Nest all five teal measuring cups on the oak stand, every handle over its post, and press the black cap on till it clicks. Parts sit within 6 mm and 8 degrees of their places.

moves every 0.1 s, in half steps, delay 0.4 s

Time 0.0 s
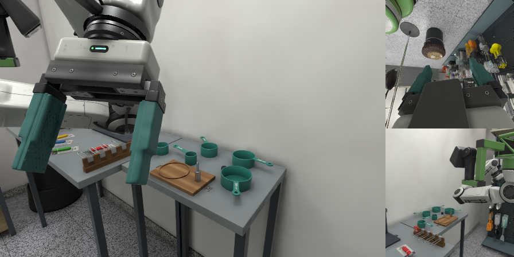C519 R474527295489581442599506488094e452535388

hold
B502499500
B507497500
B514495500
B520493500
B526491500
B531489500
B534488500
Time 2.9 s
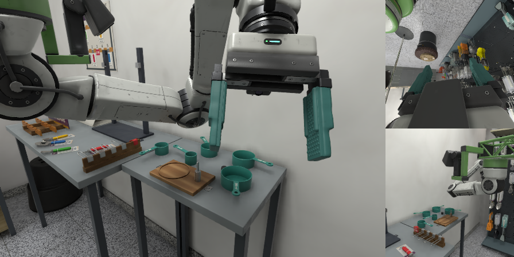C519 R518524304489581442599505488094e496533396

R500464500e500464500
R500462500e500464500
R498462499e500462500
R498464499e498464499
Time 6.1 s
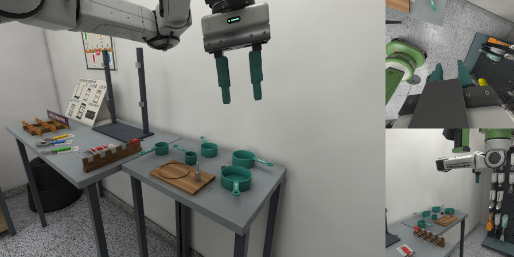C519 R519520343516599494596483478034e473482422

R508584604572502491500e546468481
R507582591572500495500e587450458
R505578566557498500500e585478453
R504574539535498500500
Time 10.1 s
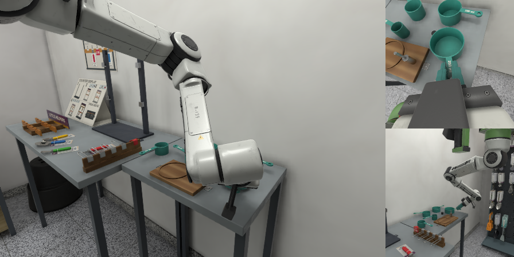C519 R529585384514567573598500481015e488499405

R435460541502440501500e503420508
R435480543502438501500e489456515
R435492543500438500500e469486530
R435500543500438500500e466488531
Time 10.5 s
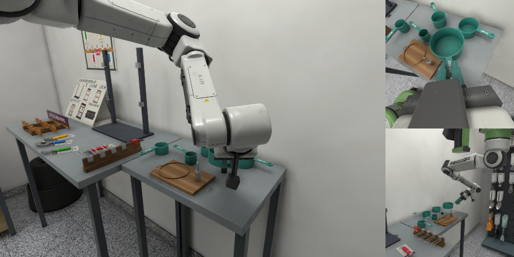C519 R521568390496567574600500506015e488486410

R435504541502440501500e473478525
R443518534502448501500
R455534528500458500500
R470542517500472500500
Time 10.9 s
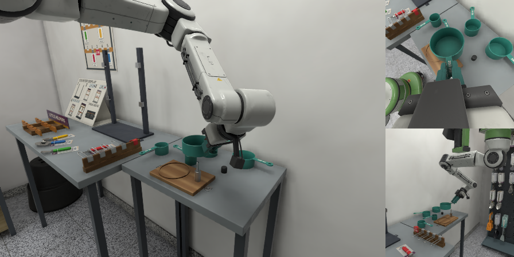C519 R507564399464567565587500549015e485475414

R487538509502486501500
R495524502
R499510502500500500500
R500502500
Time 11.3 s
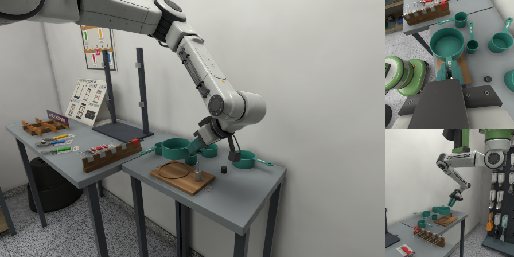C519 R496570406443567548565500576015e478475419

hold
hold
hold
hold
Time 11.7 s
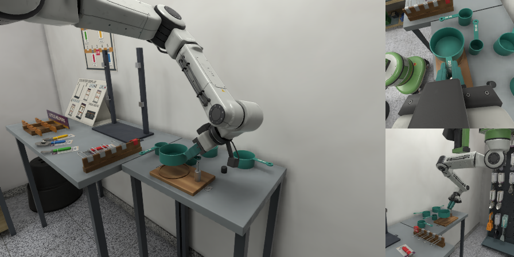C519 R495574406441567546562500579015e477479419

R500500500
R498502499
R499510497
R499518497
R500524500
R500526500
R500526500
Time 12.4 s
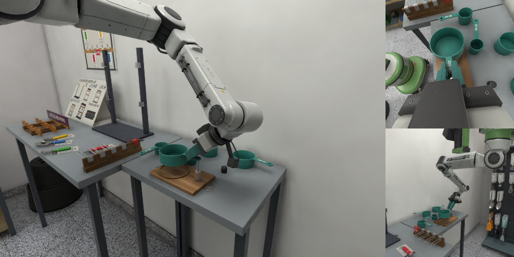C519 R495575406442567546562500579015e477480419

R500524500503500499500
R500520500
R498516499
R500510500
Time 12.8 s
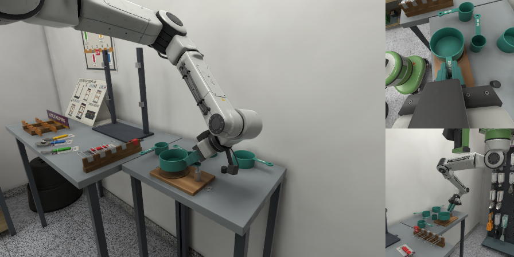C519 R495580406441567546562500579015e478483418

hold
hold
hold
R500498500500500500517
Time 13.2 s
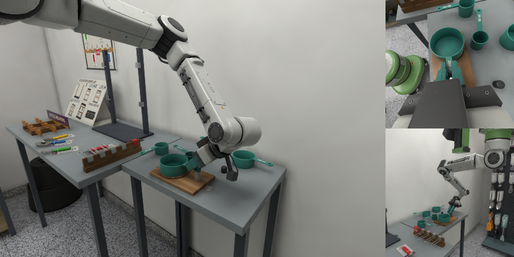C519 R495585406442567547562499579015e479487417

R500500500
hold
hold
hold
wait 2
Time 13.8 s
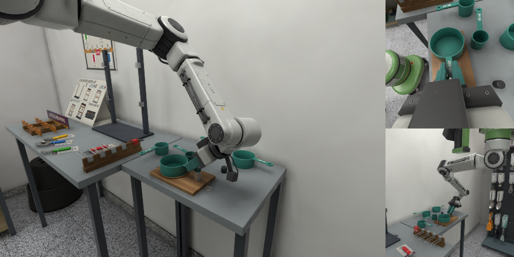C519 R495585406442567547562499579021e479487417

hold
Re492510503
Re478524510
Re473532512
R500496500e475526511
R500488500e488502508
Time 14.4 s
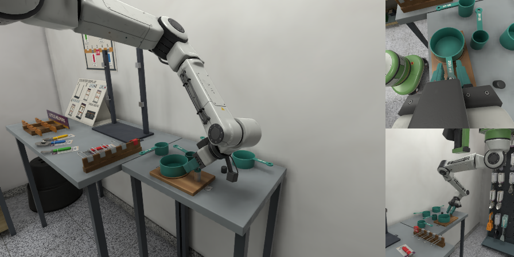C519 R495585406442567547562499579032e479487417

R500472500e499476506
R502448501499500497500e500454511
R510432502499502493500e490444517
R524438506497506481500
